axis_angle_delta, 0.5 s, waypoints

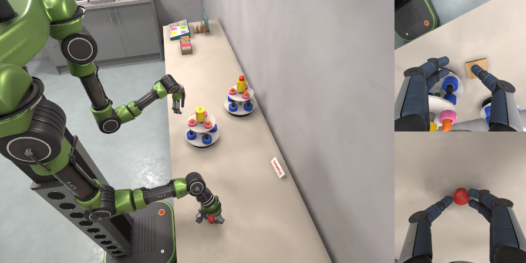R 480 -222 27, 0 0 -100, -72 69 0, 29, tips 0 -24 146, 12 23 147, -12 23 147. L 405 411 132, 0 0 -100, 47 88 0, 41, tips 0 30 146, 12 -29 147, -12 -28 146. Base. Camera 438 -641 1044, 3 68 -73, 99 -13 -7

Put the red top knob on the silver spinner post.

right position: 0.0 -0.1 -0.9; rotation: -0.06 -0.67 -0.74 0.7; gripper: 2.4; thumb: 0.0 0.4 -0.1; index: 0.0 -0.3 -0.1; middle: 0.0 -0.4 -0.1
left gripper: 4.1; thumb: 0.0 0.0 -0.1; index: 0.0 0.0 0.0; middle: 0.0 0.0 0.0
base: 0.0 0.0 0.0
